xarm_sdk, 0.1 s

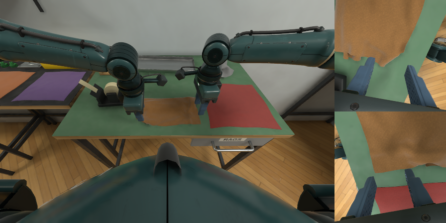R 416 -123 889, -1 -1 -100, 100 7 -1, 46. L 390 97 891, 15 0 -99, -99 -7 -15, 48. Base. Head 0 50. Camera 106 0 1228, 64 0 -77, 0 -100 0
right.set_servo_cartesian([416.3, -123.0, 889.2, -179.6, 0.3, 94.2])
right.set_gripper_position(354)
left.set_servo_cartesian([389.7, 97.0, 891.1, -171.1, -0.4, -86.3])
left.set_gripper_position(372)
base.move(0.0, 0.0, 0.0)
head.move(0.0, 50.0)

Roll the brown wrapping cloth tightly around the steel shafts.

right.set_servo_cartesian([426.7, -120.9, 899.7, -179.7, 0.3, 93.3])
right.set_gripper_position(389)
left.set_servo_cartesian([402.4, 100.5, 899.9, -177.4, -0.1, -87.3])
head.move(0.2, 49.9)
